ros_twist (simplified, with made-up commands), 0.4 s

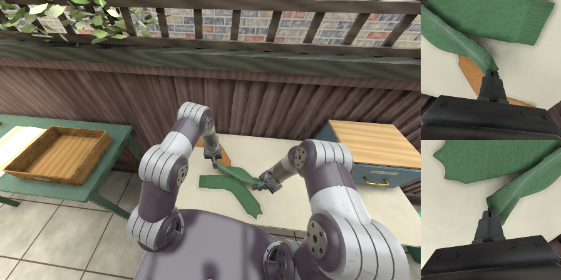R 398 -177 896, 18 -5 -98, 68 73 9, 4. L 484 125 896, 18 -5 -98, -22 97 -9, 2. Base. Camera 17 20 1665, 61 17 -77, 27 -96 0

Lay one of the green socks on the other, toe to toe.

right_twist: {linear: {x: -0.163, y: 0.040, z: -0.099}, angular: {x: 0.06, y: 0.25, z: 0.01}}
right_gripper: {position: 0.006}
left_twist: {linear: {x: -0.160, y: 0.054, z: -0.097}, angular: {x: 0.07, y: 0.25, z: -0.01}}
left_gripper: {position: 0.000}
cmd_vel: {linear: {x: 0.000, y: 0.000}, angular: {z: 0.000}}
